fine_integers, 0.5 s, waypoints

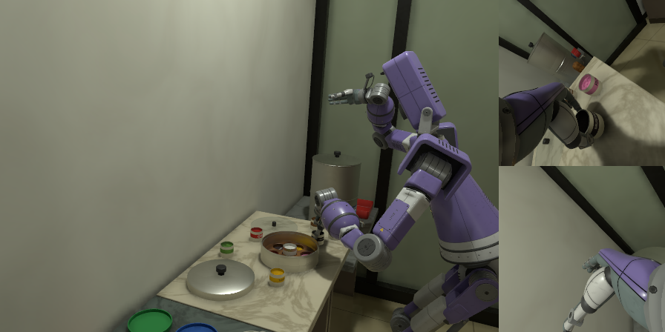R 500 -290 548, 95 25 -17, 23 -97 -12, 96, tips 15 -12 123, 21 106 124, 4 106 125, -13 107 122. L 436 47 42, 30 -1 -95, 2 100 0, 28, tips 15 -16 124, 15 -75 125, 6 -43 71, -10 -40 63. Base. Camera 98 1574 744, 37 -89 -27, -92 -39 3
50048,-29006,54835,-22301,-1445,-18501,9600,1496,-1204,12306,2111,10565,12424,395,10633,12532,-1254,10669,12163,43572,4653,4239,335,28327,-40,2801,1491,-1617,12410,1488,-7501,12505,632,-4335,7138,-991,-4011,6285,0,0,0

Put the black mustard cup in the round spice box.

50041,-29011,54842,-22300,-1444,-18502,9600,1492,-1200,12307,2113,10562,12425,393,10631,12533,-1256,10665,12164,46565,8042,11800,1647,28246,-244,1321,1604,-3416,12108,1688,-5701,12205,633,-4342,6636,-990,-4117,5807,5,1,0
